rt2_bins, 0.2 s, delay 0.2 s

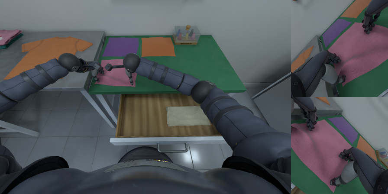R 579 89 774, 2 0 -100, 98 18 2, 81, tips 14 -3 125, 21 92 126, 4 93 125, -12 92 121, -27 92 108. L 580 278 776, 2 0 -100, -99 15 -2, 51, tips 15 -19 125, 21 -84 128, 4 -86 125, -12 -92 122, -27 -92 108. Base. Head 0 57. Camera 117 0 1265, 54 0 -84, 0 -100 0

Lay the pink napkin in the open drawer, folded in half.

0 128 128 128 128 128 128 199 129 142 125 128 121 127 128 123 128 128 127 128 128 126 128 128 128 128 128 128 128 67 127 140 127 128 124 127 128 125 128 128 127 128 128 126 127 128 128 128 128 128
